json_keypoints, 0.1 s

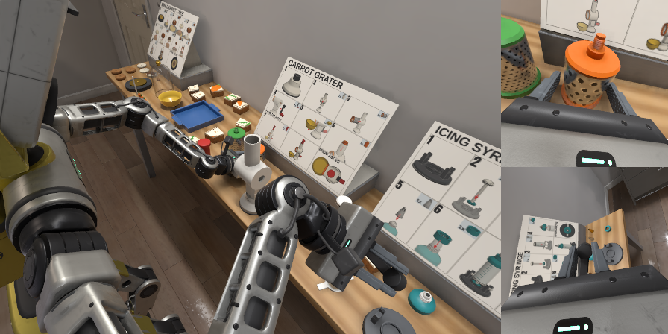R 426 -529 1150, 49 -69 -53, -82 -15 -55, 26. L 627 54 880, 93 0 -36, -1 -100 0, 86. Base. Camera 132 -565 1558, 45 59 -67, 79 -61 0
{"right": {"points": [368.1, -446.2, 1214.4, 445.4, -525.7, 1163.0, 407.4, -532.8, 1137.6]}, "left": {"points": [514.9, 54.2, 922.7, 626.6, 0.7, 879.6, 627.2, 106.7, 879.8]}, "base": [0.0, 0.0, 0.000]}

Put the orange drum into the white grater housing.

{"right": {"points": [367.9, -446.2, 1214.3, 434.5, -527.7, 1155.7, 418.1, -530.7, 1144.7]}, "left": {"points": [514.9, 54.2, 919.9, 626.7, 20.7, 876.7, 627.1, 86.7, 876.8]}, "base": [-0.2, -0.1, 0.000]}
